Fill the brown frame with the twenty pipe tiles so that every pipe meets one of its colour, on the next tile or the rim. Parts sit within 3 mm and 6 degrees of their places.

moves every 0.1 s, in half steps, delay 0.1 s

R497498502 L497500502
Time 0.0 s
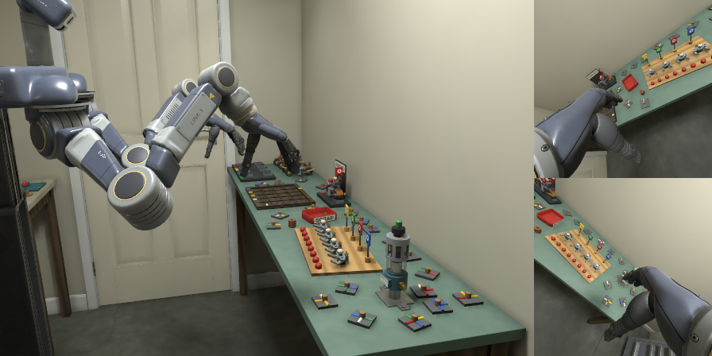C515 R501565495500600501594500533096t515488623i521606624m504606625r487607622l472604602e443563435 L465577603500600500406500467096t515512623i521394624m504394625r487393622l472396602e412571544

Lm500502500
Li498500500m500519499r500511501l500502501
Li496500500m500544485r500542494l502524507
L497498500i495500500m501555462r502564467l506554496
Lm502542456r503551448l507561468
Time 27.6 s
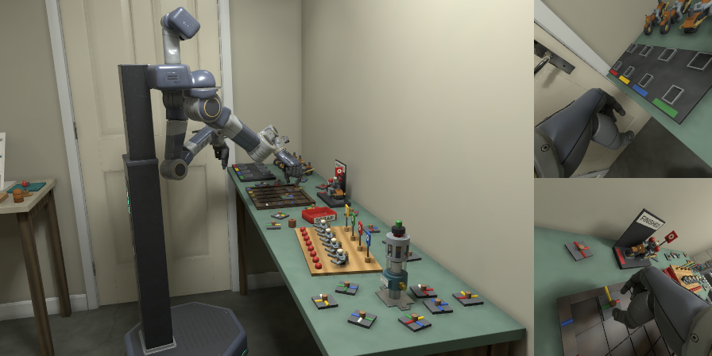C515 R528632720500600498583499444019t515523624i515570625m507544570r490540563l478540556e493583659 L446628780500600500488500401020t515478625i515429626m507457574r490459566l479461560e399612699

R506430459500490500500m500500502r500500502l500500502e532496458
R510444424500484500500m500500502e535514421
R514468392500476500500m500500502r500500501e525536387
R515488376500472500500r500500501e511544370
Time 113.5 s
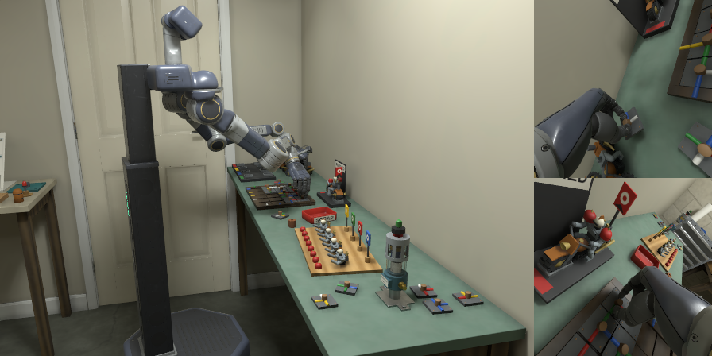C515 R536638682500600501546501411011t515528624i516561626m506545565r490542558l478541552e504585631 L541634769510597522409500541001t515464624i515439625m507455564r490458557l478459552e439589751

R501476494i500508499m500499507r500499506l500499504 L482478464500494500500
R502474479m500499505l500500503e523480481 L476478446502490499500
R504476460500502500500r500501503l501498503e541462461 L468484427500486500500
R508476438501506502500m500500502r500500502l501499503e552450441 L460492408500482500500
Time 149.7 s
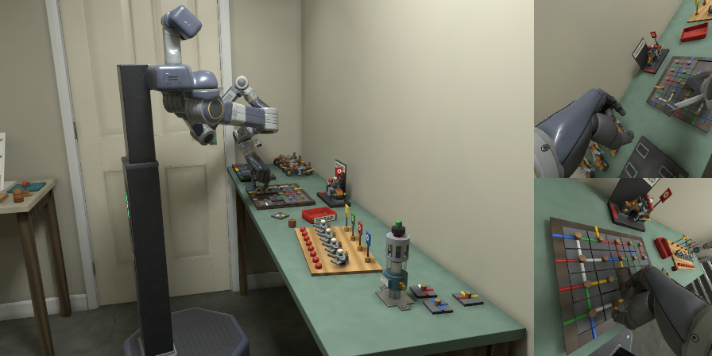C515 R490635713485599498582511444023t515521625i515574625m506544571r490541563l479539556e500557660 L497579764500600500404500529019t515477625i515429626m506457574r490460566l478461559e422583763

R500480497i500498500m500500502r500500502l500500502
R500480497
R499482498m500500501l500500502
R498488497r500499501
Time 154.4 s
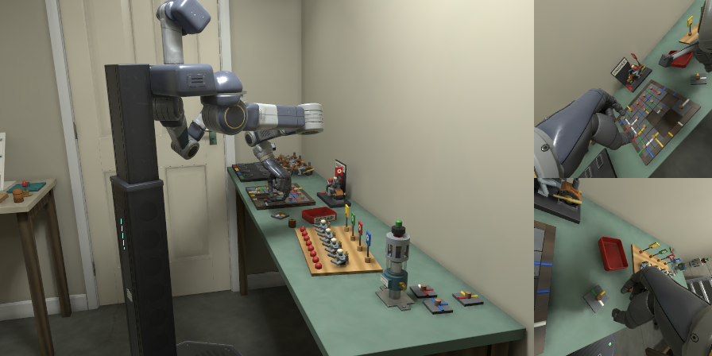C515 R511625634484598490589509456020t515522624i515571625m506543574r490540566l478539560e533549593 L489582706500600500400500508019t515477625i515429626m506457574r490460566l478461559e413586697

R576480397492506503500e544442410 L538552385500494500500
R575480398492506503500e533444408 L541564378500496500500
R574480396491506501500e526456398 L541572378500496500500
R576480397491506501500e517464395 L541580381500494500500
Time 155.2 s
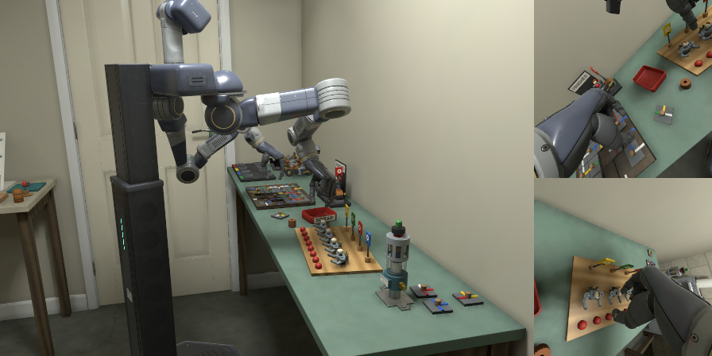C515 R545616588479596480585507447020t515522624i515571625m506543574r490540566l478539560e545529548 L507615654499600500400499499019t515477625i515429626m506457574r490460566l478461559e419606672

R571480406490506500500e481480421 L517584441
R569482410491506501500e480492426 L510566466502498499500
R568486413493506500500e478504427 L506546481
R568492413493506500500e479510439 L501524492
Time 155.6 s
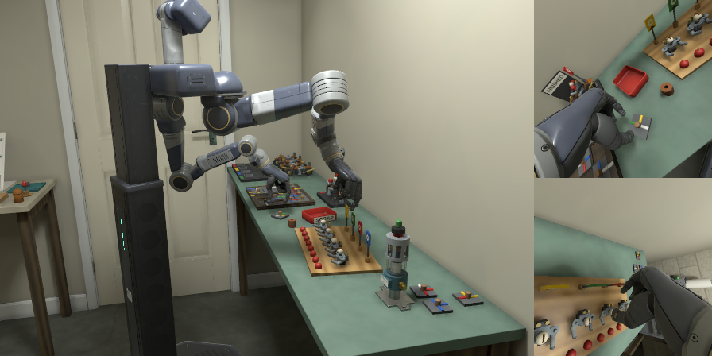C515 R561612566477594474582504443020t515522624i515571625m506543574r490540566l478539560e541524529 L511631641500600500400500497019t515477625i515429626m506457574r490460566l478461559e416611661

R567498411494506502500 L499508498
R564504411494504502500
R560510411494504502500e485508469
R556518414496504501500e489508478
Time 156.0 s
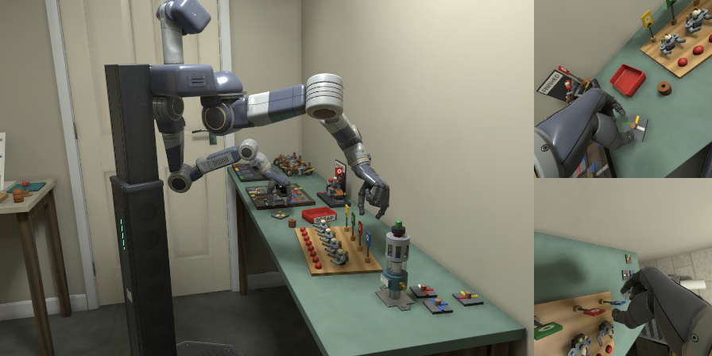C515 R576613546474592471579503439020t515522624i515571625m506543574r490540566l478539560e536526517 L511634641500600501400500497019t515477625i515429626m506457574r490460566l478461559e415612659

R552526411496504501500e493514483
R548534405494504502500e493528480
R546540399493504500500e495536482
R542548390494502499500e492548479
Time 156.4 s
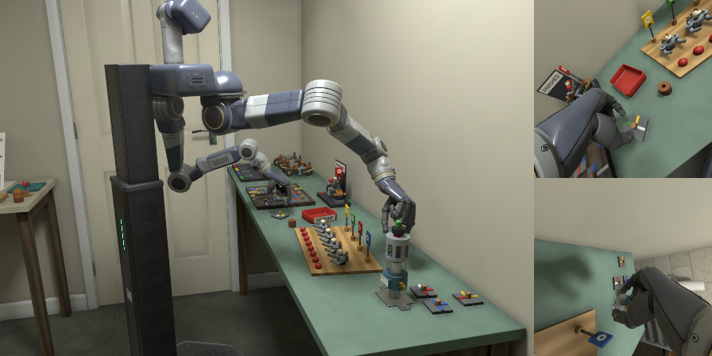C515 R588620525471590469577503437020t515522624i515571625m506543574r490540566l478539560e534529512 L511633641500600501400500497019t515477625i515429626m506457574r490460566l478461559e415611659

R538552387496502501500e489554478
R528546402496502501500e486562480
R518538426494500499500e492554489
R510528449
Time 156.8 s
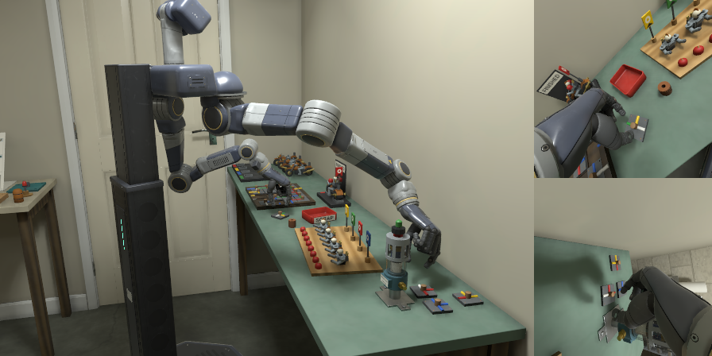C515 R596631502469589466576502435020t515522624i515571625m506543574r490540566l478539560e531541507 L511633641500600501400500497019t515477625i515429626m506457574r490460566l478461559e415612659

R506516467497500500500
R501508484
hold
hold
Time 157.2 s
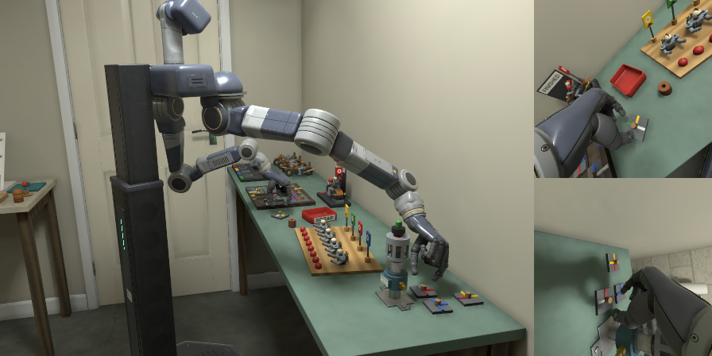C515 R598634495469588464576501435020t515522624i515571625m506543574r490540566l478539560e530546506 L511633641500600501400500497019t515477625i515429626m506457574r490460566l478461559e415612659

hold
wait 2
R495496503
hold
hold
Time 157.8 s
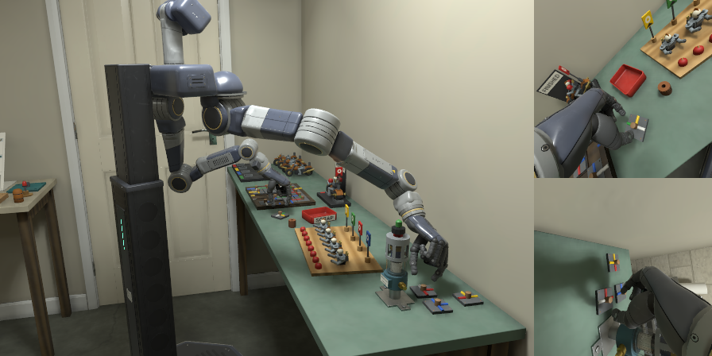C515 R597634496469588464576500435020t515522624i515571625m506543574r490540566l478539560e530546506 L511633641500600501400500497019t515477625i515429626m506457574r490460566l478461559e415612659

hold
R496512498t500505500i500496500 L496516501t500494500i500506500
R496528498 L494530499
R497532500t500505500i500496500 L496532498t500494500i500506500
R497524500t500504500i500496500 L497528500t500494500i500506500
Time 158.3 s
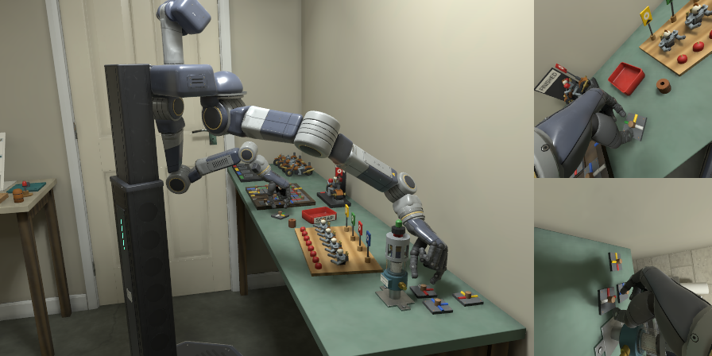C515 R597637495469588464576501435015t515526624i515569625m506543574r490540566l478539560e530548507 L511637641500600500400500497013t515473625i515433626m507457574r490460566l478461559e413613657

R496516501t500504500i500496500 L496518501t500495500i500506500
R498508501t500504500i500495500 L497508502t500494500i500507500
R498502501t500504500i500495500 L498504501t500494500i501507500
Rt500504500i500495500 Lt500498499i501504499
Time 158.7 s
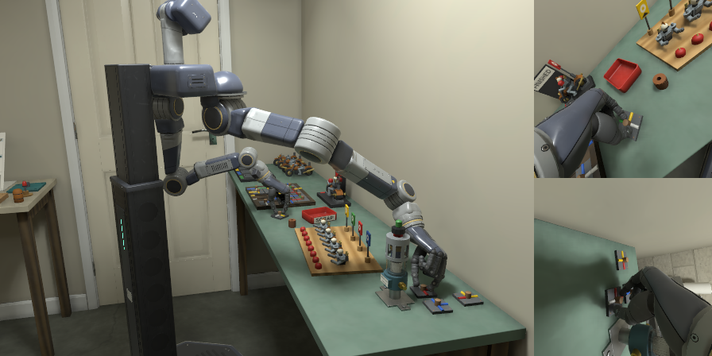C515 R597642495469588464576500435008t515530624i515564625m506543574r490540566l478539560e531551508 L511641641500600501400500497004t515467625i515440626m506456574r490460566l478461559e411613653

Rt499504500i500495500 Lt500494498i501506498m500500499r500500499
R497496500t500504500i501495500 L497498500t501491497i501508497m500500497r500500497l501500498
R497488500t500501499i500498499 L497490500
R496478501t501506498i501494498m500500498r500500498l501501499 L497480500m500500497r500500497l501499497
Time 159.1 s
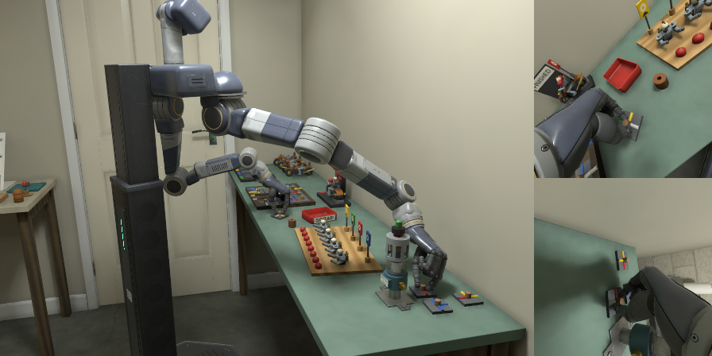C515 R597642495469588464576500435003t515534625i516560626m506543574r490540566l478539560e531551508 L511641641500600501400500497002t515466625i516442626m507456573r490460565l479461559e411613654

R497468502t501507497i501493497m500500497r500500497l501500497 L496468501m500500497r500500497
R498462501t501508498m500500497e499470496 L496464501m500500497l501500498
R497474500m500500497r500500497l501500497e502480499 L497474500497500500500m500500497r500500497l500500498
Rm500500497r500500497l501500497
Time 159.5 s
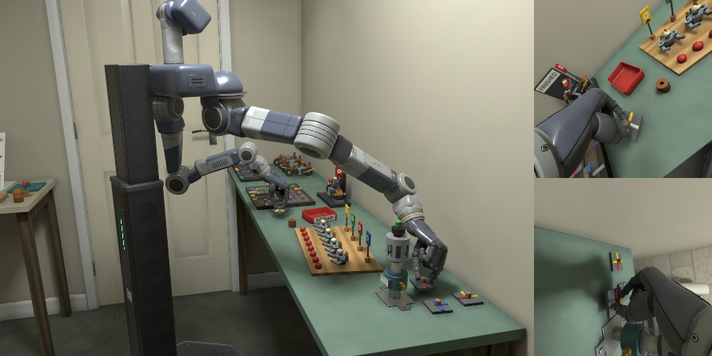C515 R597636495469588464576500435002t515534624i516559625m506543572r490540563l479539557e530547507 L511635641500600501400500497002t515466625i516442626m507456569r490460561l479460556e414612657

R497498500m500500497 L498498501500500500500m500500497r500499498l500499498
Rm500500497r500500497l500500498
hold
Rm500500497r500501498l500501499 Li501508497m500499498r500499499l500499499
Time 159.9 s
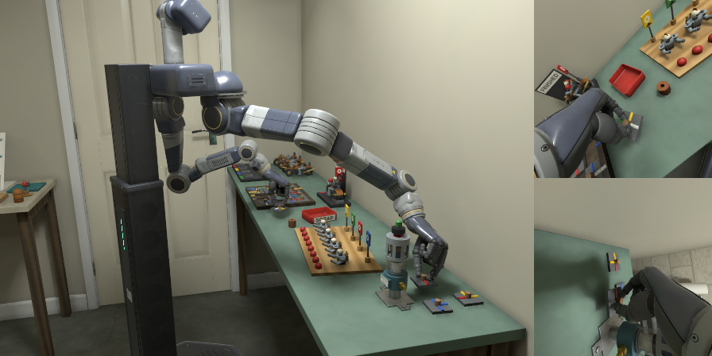C515 R597635495469588464576500435002t515535624i516559625m507544568r490540560l479539554e530546506 L511634640500600500400500497002t515466625i516442626m507456566r490459559l479460553e414612658

L495492511500496500500
L494480526500488500500
Rm500501499r499501499l500501499 L492476545500480500500i501508498r500499499
L491482563500472500500
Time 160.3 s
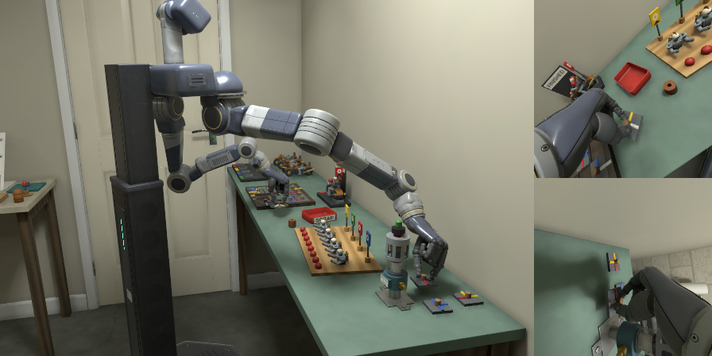C515 R597635495469588464576500435002t515535624i516559625m507544565r490540559l479540553e530546506 L510632644500600500400500491002t515466625i516442625m507455564r490459558l478459552e414612658

L489490581502464499500
Rr500502499 L486496601502456499500e492500503
L485498611500450500500e496498512
L485500614500448500500e503496518
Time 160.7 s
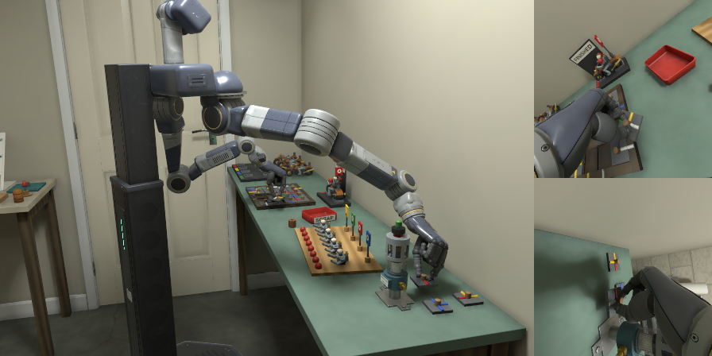C515 R597635495469588464576500435002t515535624i516559625m507545565r490542558l478541552e530546506 L508630664500600500408500462002t515466625i516442626m507455564r490458558l478459552e413612658

L485500614502450499500e507494524
L485498614502450499500e512490531
L486502605502454499500
L489510589503460500500
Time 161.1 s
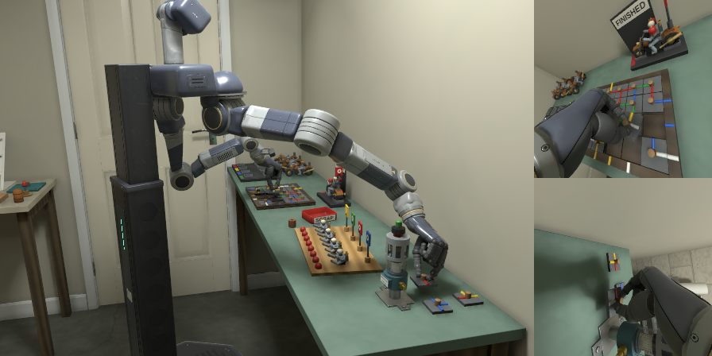C515 R597635495469588464576500435002t515535624i516559625m507545565r490543557l479541552e530546506 L506630689500600500429501430002t515466625i516442626m507455564r490458558l478459552e414611663

L491520567501470502500
L492530547500478500500
L492526527502486499500
L495512511
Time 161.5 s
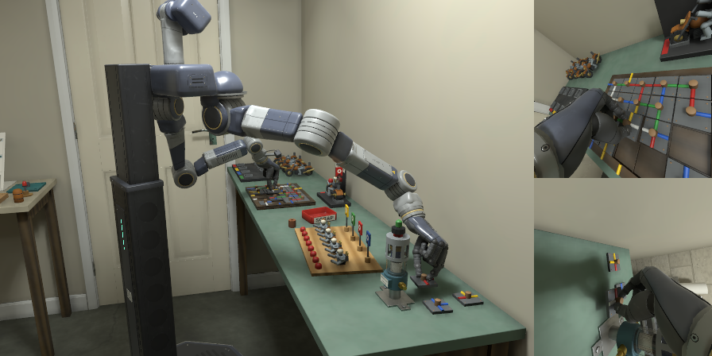C515 R597635495469588464576500435002t515535624i516559625m507545565r490543557l479541552e530546506 L504635703500600501446500416002t515466625i516442626m507455564r490458558l478459552e416609666

hold
hold
L499508496505500507500
L501514494510500510500
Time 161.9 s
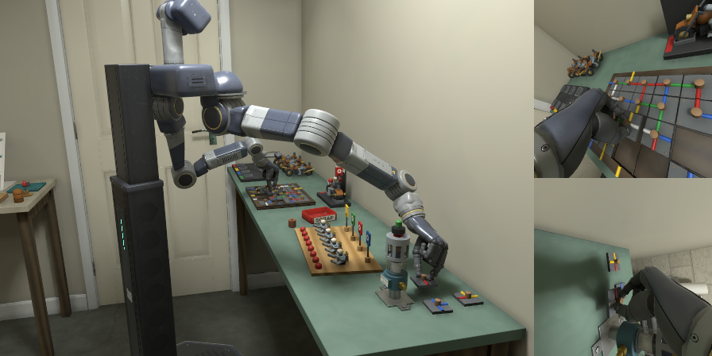C515 R597635495469588464576500435002t515535624i516559625m507545565r490543557l479541552e530546506 L504636704499600502447501415002t515466625i516442626m507455564r490458558l478459552e416609666

L499512496
L499506498
L500504497500500500500
L502502496
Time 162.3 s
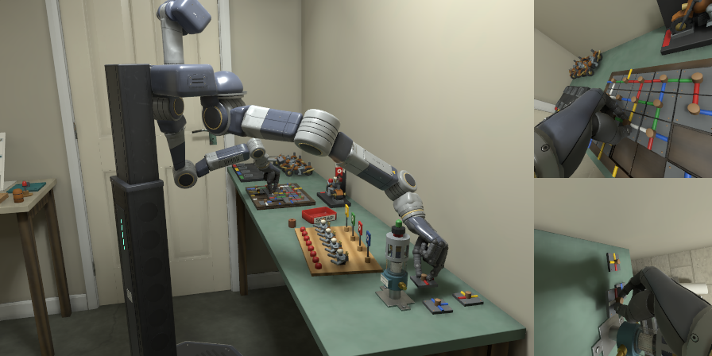C515 R597635495469588464576500435002t515535624i516559625m507545565r490543557l479541552e530546506 L505639703495600506447502416002t515466625i516442626m507455564r490458558l478459552e417609666

L500502500498500497500
L497504502494500492500
L494502502494502492500
L492502503495502493500
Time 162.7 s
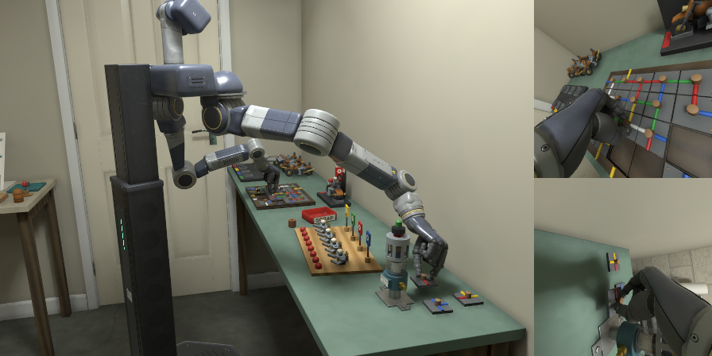C515 R597635495469588464576500435002t515535624i516559625m507545565r490543557l479541552e530546506 L505640703499600503447502416002t515466625i516442626m507455564r490458558l478459552e417610665

L495502503498500497500
hold
hold
R495492511502498499500 L496500501t501494498i501506498
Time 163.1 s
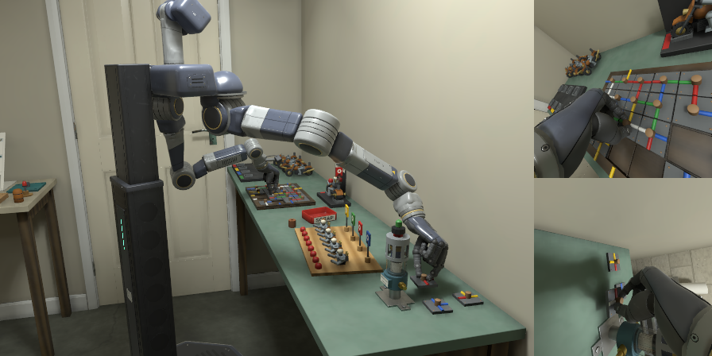C515 R597635495469588464576500435002t515535624i516559625m507545565r490543557l479541552e530546506 L505640703501600502446502416002t515466625i516442626m507455564r490458558l478459552e415610664

R496486522502496499500 L496498501t500498499i500502499
R497476537499492498500 Lt500501500i500499500
R495468552499486498500 Lt500502500i500498500
R488454577500480500500e506462505 L498496501t500503500i500497500
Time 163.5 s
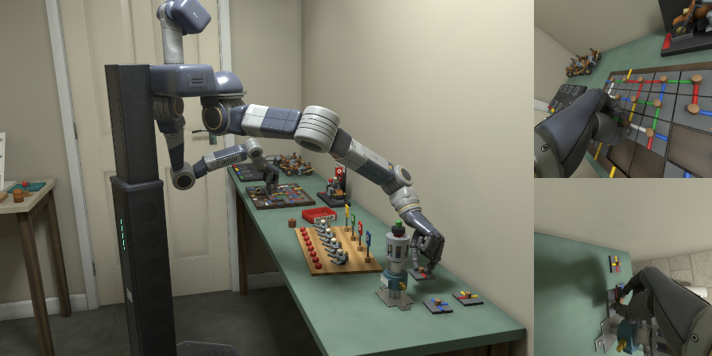C515 R597631501472588463579500439002t515535624i516559625m507545565r490543557l479541552e530544506 L504639703500600502446502416004t515467625i516441626m507455564r490458558l478459552e415610664

R477444599498476501500e509452513 L498492501t500504500i499496500
R465440613498472501500e506450513 L498484501t500511500i499489500m500500502r500502503l500502502
R457440616500470500500e506452515 L496476501t500508500m500503505r500503504l500502503
R454444611500470500500 L494468502m500501504r500501506l500501502
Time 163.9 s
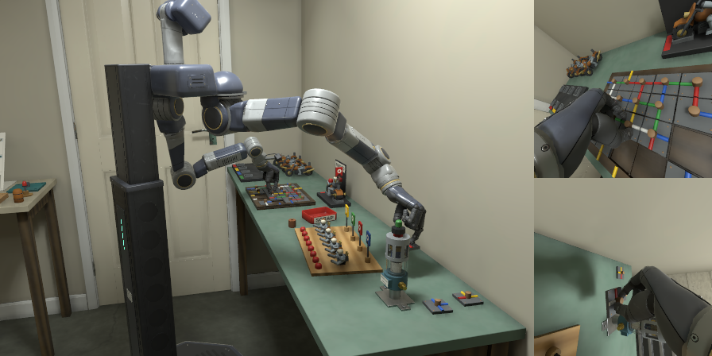C515 R592619523480588457590499456002t515535624i516559625m507545565r490543557l479541552e531534508 L504637703501600502446502416015t515474625i515433626m507455565r490459559l478460553e416610664

R451454603500472500500 L495460503l500500502
R448464596500474500500e514476527 L492444506m500500502r500499503e508484529
R444472594500476500500e518480532 L490428510m500500502r500500502l500500502e512478538
R440480592498476501500e519490538 L483410517r500500502e518474546
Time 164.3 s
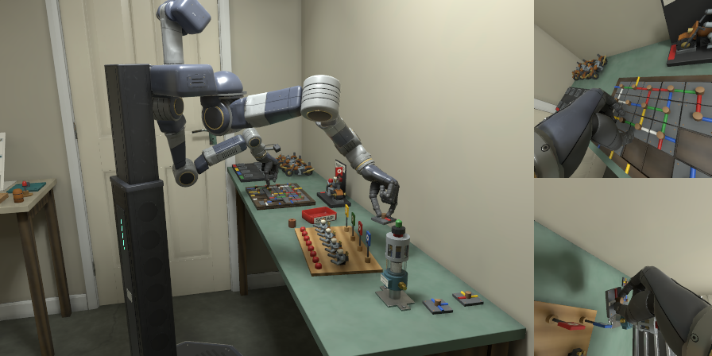C515 R582610546490588454597499476002t515535624i516559625m507545565r490543557l479541552e533527512 L503626704501600502446502416020t515477625i515429626m507457569r490460564l478460556e417608668

R437486594498476501500e524498544 L475398523m500500502l501500502
R434492598500476500500e528504554 L460412541500498500500
R430496601500474500500e531510568 L444438559m499500502l500500502
R428500600500474500500e530516574 L429466572498498501500m499500502
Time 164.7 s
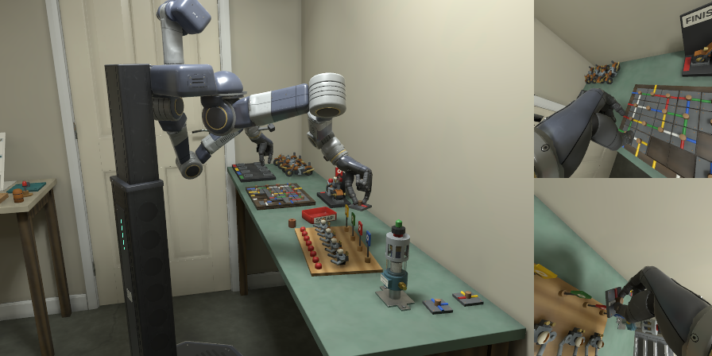C515 R569608567499588452600498495002t515535624i516559625m507545565r490543557l479541552e538525522 L497607711501600502447502415020t515478625i515428626m507457571r490460566l479460558e420603678

R430504598500476500500e529522582 L422490580m500500502l500500501
R433508596500476500500e525522588 L420500584497498500500m500500502
R434510593500476500500e519522592 L421500583
R435514592500476500500e510528598 L423500581500496500500m500499501
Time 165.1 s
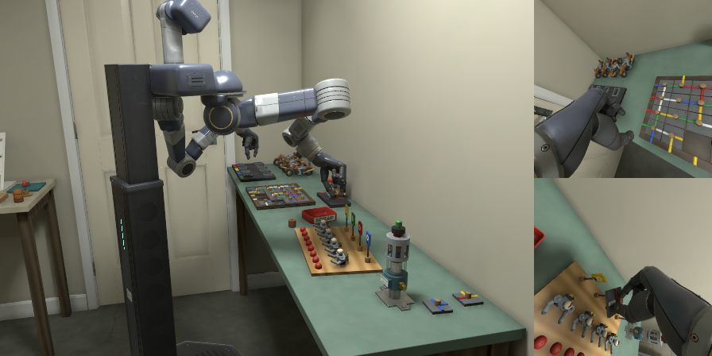C515 R554609589509588453599498515002t515535624i516559625m507545565r490543557l479541552e544529540 L480605729500600500448500415020t515478625i515428626m506457573r490460566l478460559e412602680

R434516598501476502500e502530604 L423498579
R434516601501476502500e493530608 L432498570
R434518603500474500500e484532609 L443500558500498500500
R432518605500474500500e474530609 L458498542
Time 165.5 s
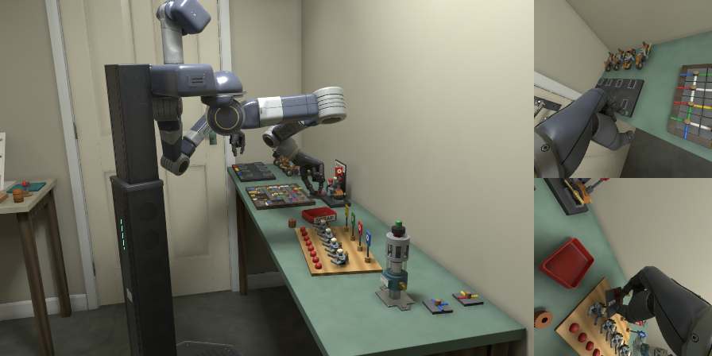C515 R540613612517587455594498533002t515535624i516559625m507545565r490543557l479541552e545536563 L465605746500600500449500414020t515478625i515428626m506456574r490460566l479460559e405600682

R431518603501474502500e467526602 L471498528
R432520602501474502500e458524596 L486498512
R432520602503476500500e453522590
R432520602502476499500t502507498i501494499e447522584
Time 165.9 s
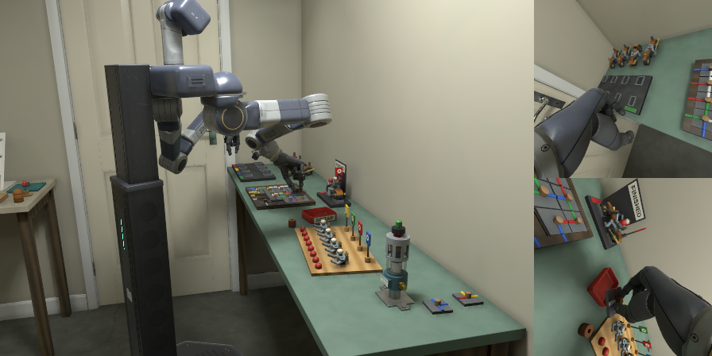C515 R525617636526587459586499551002t515535624i516559625m507545565r490543557l479541552e538542586 L459605752501600500450500413020t515478625i515428626m506456574r490460566l479460559e403599684

R432522602500474500500e441524579
R434522603503474500500e436518572
R434524601503474500500e429518570
R434530601502474499500e425522560
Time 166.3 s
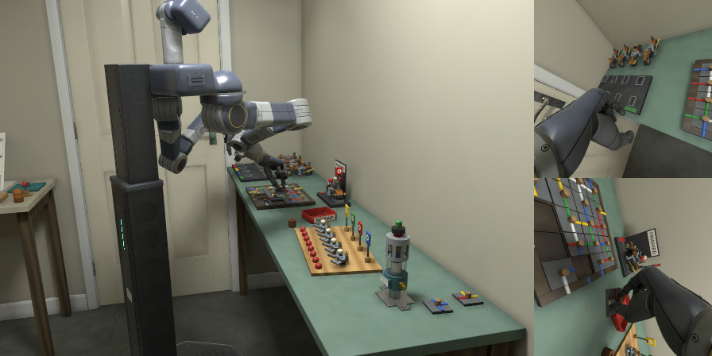C515 R511622660533587464575499566002t517535624i516560626m507545565r490543557l479541552e525546604 L459605752500600500450500413020t515478625i515428626m506456574r490460566l479460559e403599684

R434536598501474502500e418530558
R444538586501476502500e425530543
R455540571503480500500e431532534
R467536553503484500500
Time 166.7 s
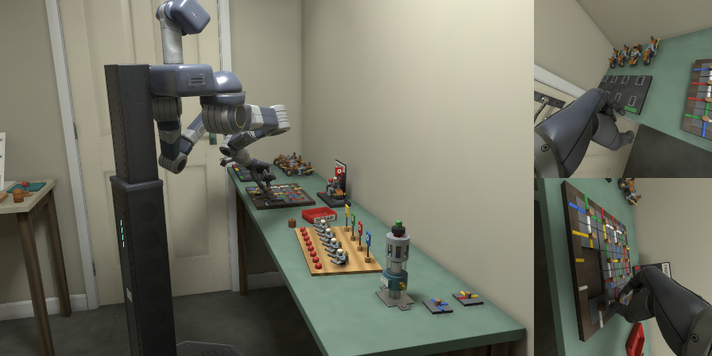C515 R497631681539587470562499579002t517535624i516560626m507545565r490543557l479541552e507552617 L459605752500600500450500413020t515478625i515428626m506456574r490460566l479460559e403599684

R478530535503488500500
R490516517
hold
hold
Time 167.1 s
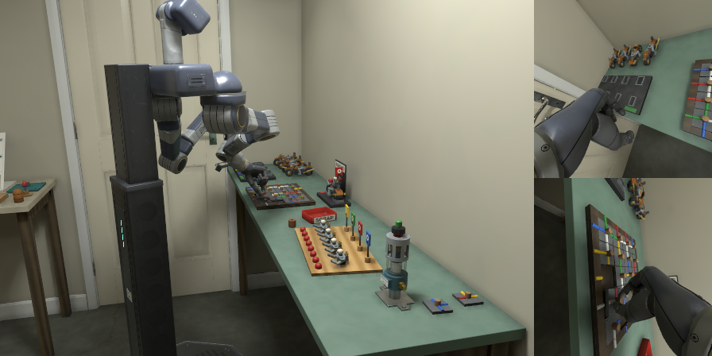C515 R493636688541587474556499583002t517535624i516560626m507545565r490543557l479541552e498557620 L460605752500600500450500413020t515478625i515428626m506456574r490460566l479460559e403599684

hold
Rt500506498i501493497
hold
R502498496 L499498496
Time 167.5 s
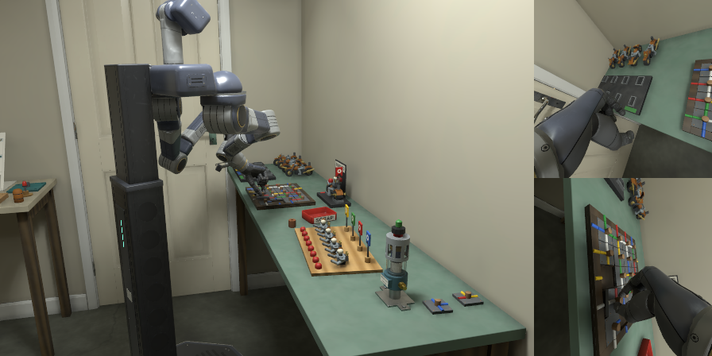C515 R493636688541588474556499583002t517535624i516559626m507545565r490543557l479541552e498557620 L460605752500600500450500413020t515478625i515428626m506456574r490460566l479460559e403599684

hold
R502500496
hold
hold
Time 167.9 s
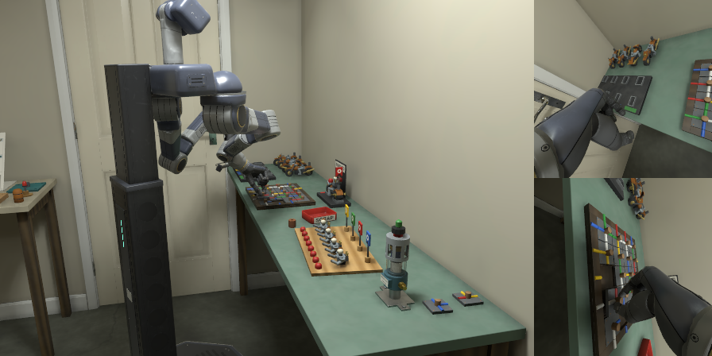C515 R494636688541588474556498583002t516535624i516559625m507545565r490543557l479541552e499557620 L460605752500600500450500413020t515478625i515428626m506456574r490460566l479460559e403599684

R499500496497492500500
R499502496496488501500
R500506497502492496500
R499510496510496493500
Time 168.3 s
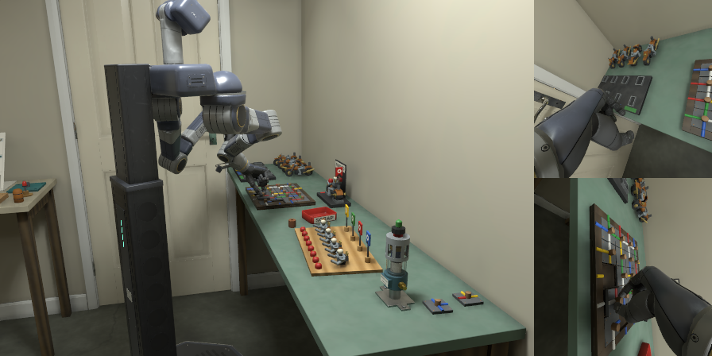C515 R494637688542587475552500586002t516535624i516559625m507545565r490543557l479541552e500557619 L460605752500600500450500413020t515478625i515428626m506456574r490460566l479460559e403599684

R498510497
R500506497503500498500
R498502494
R496502491
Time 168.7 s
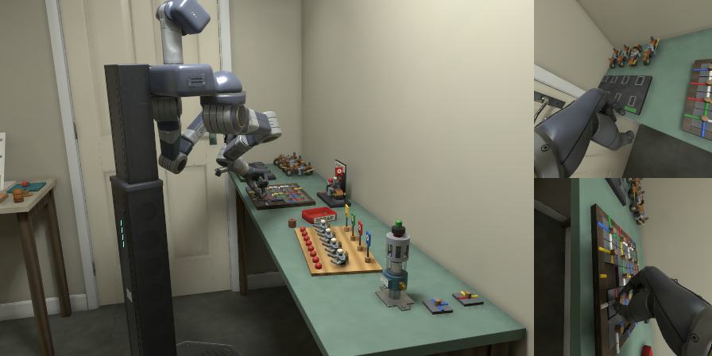C515 R494639688545587479551494586003t516535624i516559625m507545565r490543557l479541552e499558619 L460605752500600500450500413020t515478625i515428626m506456574r490460566l479460559e403599684

R497502492495500503500
R500502497492500506500
R503502500492500506500
R501502502495500503500
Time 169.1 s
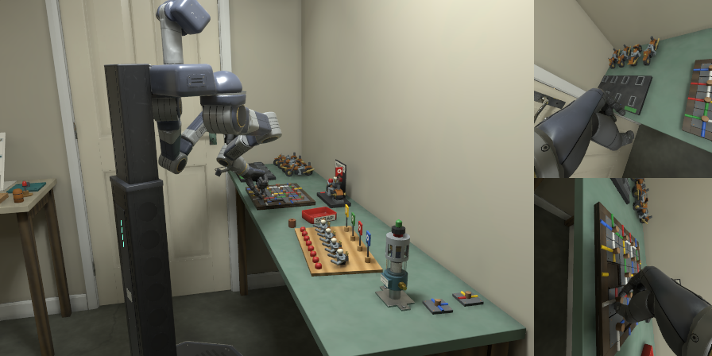C515 R494640687543587476551499586002t516535624i516560625m507545565r490543557l479541552e500559619 L460605752500600500450500413020t515478625i515428626m506456574r490460566l479460559e403599684

hold
R502500499
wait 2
R502498499t500505499i501495499
R502496499t500502500i500498500
Rt500499500i500501500
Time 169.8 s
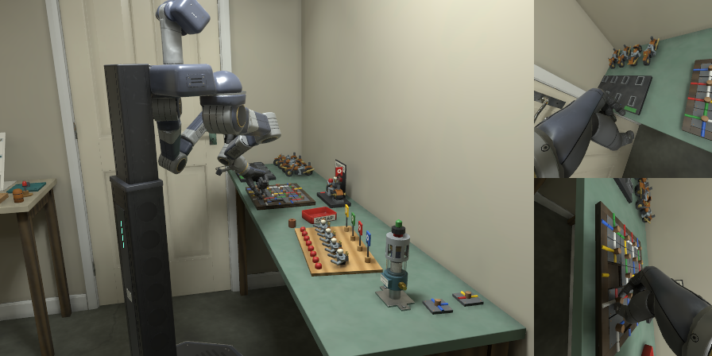C515 R494640687542587474551501586003t516534624i516559625m507545565r490543557l479541552e499559619 L460605752500600500450500413020t515478625i515428626m506456574r490460566l479460559e403599684

R500498497500500500500t500498500i500502500
R500496497t500497500i500504500
R500492497t500496500i500505500
R499482496t499492500i499509500m500498503r500500502l500499502e502486503
